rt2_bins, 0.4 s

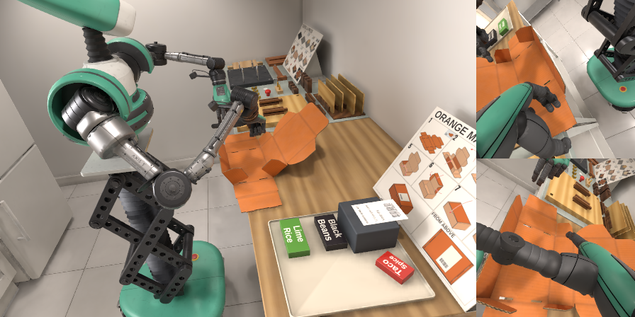R 429 -59 1012, -3 -10 -99, 26 96 -11, 76, tips 122 1 31, 26 143 97, 6 40 64, -10 38 58, -21 38 54. L 335 260 986, -2 23 -97, -7 97 23, 52, tips 15 -13 124, 24 -80 125, 6 -80 126, -10 -41 66, -22 -39 59. Base. Camera 375 -978 1549, 1 84 -54, 99 -8 -12

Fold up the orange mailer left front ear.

0 128 128 128 128 128 128 52 128 128 128 128 128 128 128 128 128 128 128 128 128 128 128 125 135 128 128 128 128 115 128 128 128 128 128 128 128 128 128 128 128 128 128 128 128 128 128 128
